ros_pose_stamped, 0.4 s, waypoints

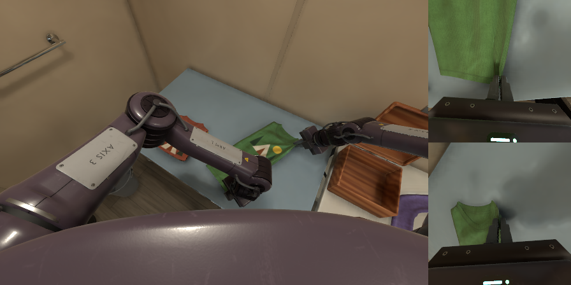R 499 -412 825, 35 22 -91, -77 -48 -42, 4. L 295 -82 826, 19 12 -97, -83 -52 -23, 3. Base. Camera 123 -7 1516, 50 -2 -86, -5 -100 0
right_pose: {position: {x: 0.4992, y: -0.4119, z: 0.8253}, orientation: {x: -0.855, y: 0.473, z: -0.105, w: 0.185}}
right_gripper: {position: 0.0038}
left_pose: {position: {x: 0.2949, y: -0.0818, z: 0.8257}, orientation: {x: -0.869, y: 0.481, z: -0.057, w: 0.098}}
left_gripper: {position: 0.0033}
base: {forward: 0.0000, left: 0.0000, turn_left: 0.000}

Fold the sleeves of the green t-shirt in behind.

right_pose: {position: {x: 0.4925, y: -0.4152, z: 0.8255}, orientation: {x: -0.854, y: 0.474, z: -0.103, w: 0.190}}
right_gripper: {position: 0.0298}
left_pose: {position: {x: 0.2887, y: -0.0858, z: 0.8264}, orientation: {x: -0.870, y: 0.482, z: -0.050, w: 0.091}}
left_gripper: {position: 0.0303}
